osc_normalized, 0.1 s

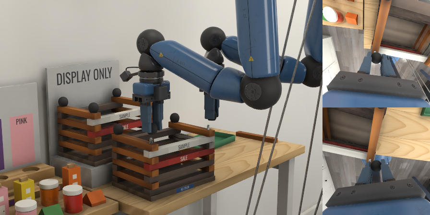R 312 21 1004, 0 1 -100, 31 -95 -1, 29. L 331 263 1005, 0 0 -100, -7 -100 0, 28. Base. Camera -595 1233 1323, 66 -72 -19, -74 -68 -1

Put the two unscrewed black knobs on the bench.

[0.017, -0.110, 0.005, 0.001, 0.001, -0.337, 1.00, 0.006, -0.116, -0.001, 0.000, 0.000, -0.276, 1.00, 0.000, 0.000, 0.000]
